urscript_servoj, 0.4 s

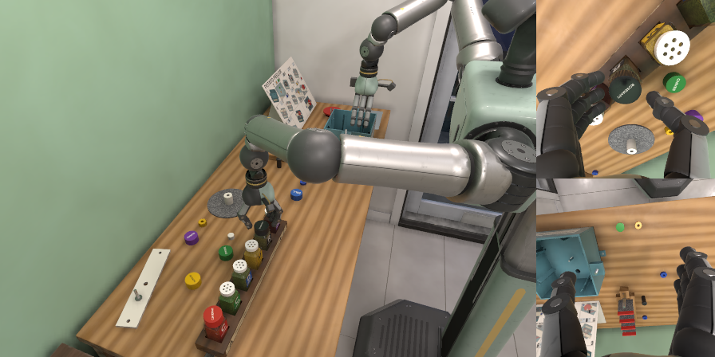R joints -19 128 23 131 -64 26 61, 400 -336 269, 1 0 -100, 0 100 0, 126, tips 0 -75 145, 23 74 147, 0 74 147, -23 74 147. L joints 103 26 -116 81 -72 15 8, 603 183 132, -1 0 -100, 74 67 0, 54, tips 0 36 145, 23 -34 147, 0 -35 147, -23 -34 147. Torso joints 787. Base. Camera 265 858 859, 33 -73 -60, -93 -37 -5
servoj([-0.3242, 2.2419, 0.4060, 2.2832, -1.1230, 0.4528, 1.0685]) # right
rq_move(0) # right
set_thumb([0.000, -0.075, 0.145]) # right
set_index([0.023, 0.074, 0.147]) # right
set_middle([0.000, 0.074, 0.147]) # right
set_ring([-0.023, 0.074, 0.147]) # right
servoj([1.7917, 0.4474, -2.0219, 1.4165, -1.2561, 0.2531, 0.1320]) # left
rq_move(147) # left
set_thumb([0.000, 0.036, 0.145]) # left
set_index([0.023, -0.034, 0.147]) # left
set_middle([0.000, -0.035, 0.147]) # left
set_ring([-0.023, -0.034, 0.147]) # left
set_torso([0.787])
set_base([0.000, 0.000, 0.0000])

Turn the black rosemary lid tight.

servoj([-0.3233, 2.2428, 0.4069, 2.2824, -1.1235, 0.4544, 1.0684]) # right
servoj([1.7598, 0.4538, -1.9851, 1.4052, -1.2762, 0.2243, 0.9205]) # left
rq_move(148) # left
set_thumb([0.000, 0.037, 0.145]) # left
set_index([0.023, -0.035, 0.147]) # left
set_ring([-0.023, -0.035, 0.146]) # left
set_base([0.000, 0.000, -0.0002])
